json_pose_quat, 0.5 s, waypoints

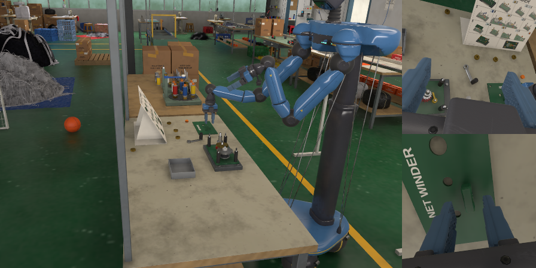R 596 -380 856, 0 0 -100, -100 -1 0, 36. L 580 5 1208, 77 -33 -54, -22 -94 25, 94. Base. Camera 1076 1708 1621, -18 -91 -37, -98 19 3
{"right": {"position": [0.596, -0.380, 0.856], "rotation": [0.000, -0.711, 0.703, -0.001], "gripper": 0.036}, "left": {"position": [0.580, 0.005, 1.208], "rotation": [0.164, 0.877, -0.042, 0.449], "gripper": 0.094}, "base": [0.000, 0.000, 0.000]}

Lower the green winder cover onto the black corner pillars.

{"right": {"position": [0.598, -0.381, 0.821], "rotation": [0.000, -0.708, 0.706, -0.001], "gripper": 0.030}}
